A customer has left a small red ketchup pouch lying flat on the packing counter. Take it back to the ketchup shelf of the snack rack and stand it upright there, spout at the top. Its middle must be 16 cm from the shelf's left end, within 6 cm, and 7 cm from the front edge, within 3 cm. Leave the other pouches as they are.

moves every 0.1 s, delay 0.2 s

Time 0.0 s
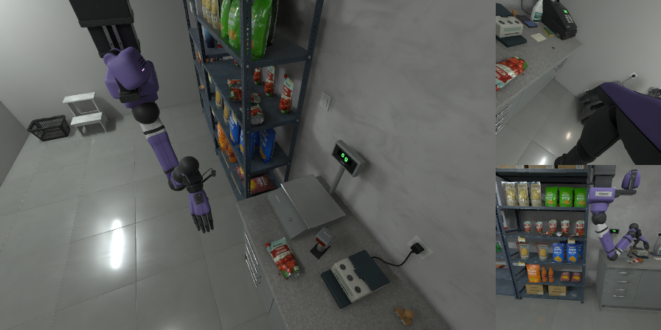C545 R454694367501600499536499407093t515490622i521603619m504605623r487605619l472601598e406709428

hold
Rt500498500i500502499
Rt500491498i500510495m500506497r500503499
Rt499483493i500518489m500515491r500506497l499506496
Rt500479488i500522483m500522485r500519488l499511492
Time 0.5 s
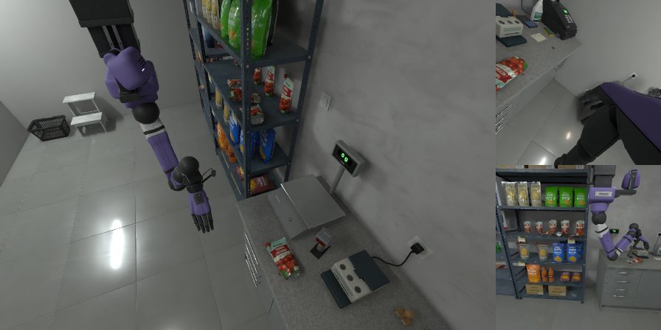C545 R454694367501600499536499407093t515489622i521605619m504605623r487606619l472601598e406709428

Rt500483487m500520484r500525482l498517485
Rt500490490i500508491r500516487l498515485
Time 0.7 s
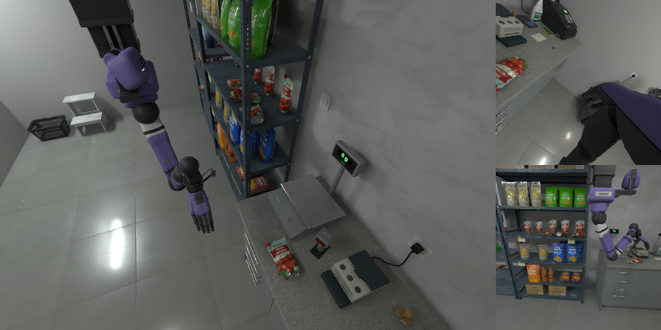C545 R454694367501600499536499407093t514477618i521617612m504616617r487610617l471605596e406709428

Rt501496495i500504496m500505494r500505494
Rt500498497r500503496l499504494
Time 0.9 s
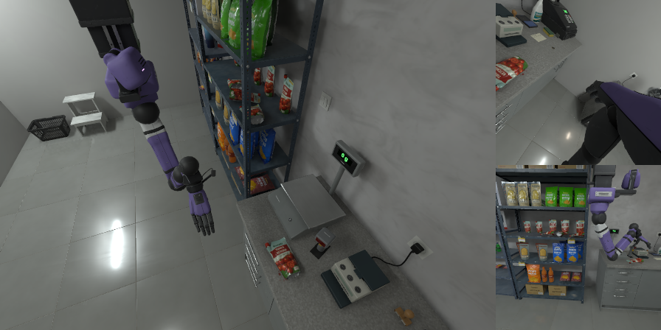C545 R454694367501600499536499407093t515466609i521628602m504629606r487628605l470616587e406709428

Rt500500499i500499501m500499501r500500499
R502501500500499500500t500504502i500494505m500495505r500494505l502496505
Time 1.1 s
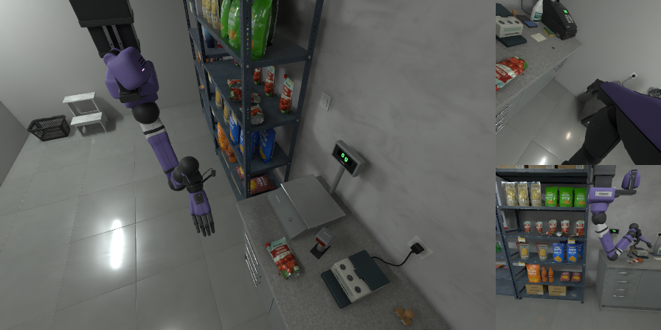C545 R454694367501600499536499407093t515464606i521630600m504632603r487630602l469622580e406709428

R506503500499497501500i500494505r500495505l502496505
R514505499499493502500t500505503i500495505m500495505r500495504l501496505
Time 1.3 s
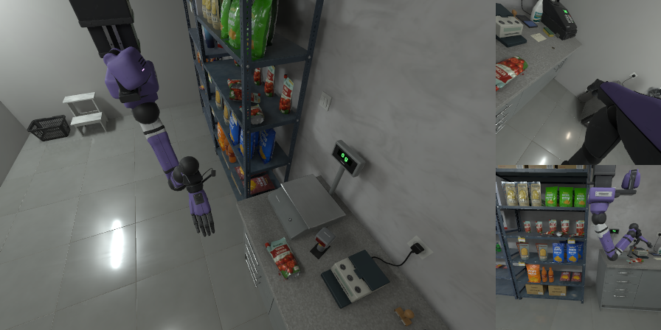C545 R454694367501600499536499407093t515463605i521629600m504631604r487631601l469622579e406709428

R522508499498490503500t500506503i500496503m500495504r500497503
R530510498497486503500t500501501i500499500m500499500
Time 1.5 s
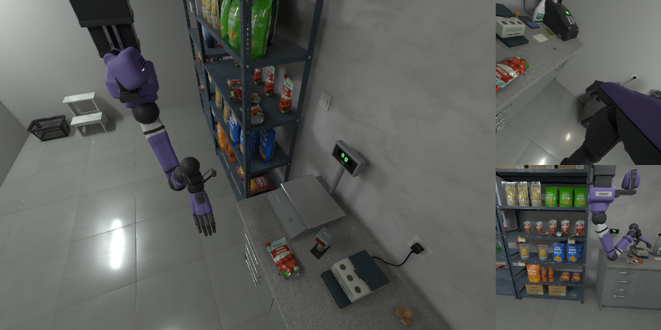C545 R455694366500600498538498408093t515467608i521625604m504627608r487626606l470619584e406709428

R535513500496484504500t500507504i500496502m500497501
R538513499495482504500t500501502i500501500m501500500
